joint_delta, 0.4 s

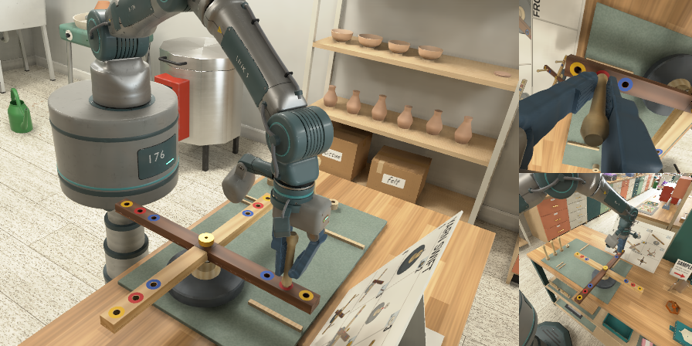R joints 21 59 63 1 57 -112, 701 -253 135, 2 0 -100, -100 -1 -2, 12. Torso joints 304. Base. Camera 964 -811 654, -45 75 -48, 84 54 8

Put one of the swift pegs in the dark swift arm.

R500503502500494500488 B500500500
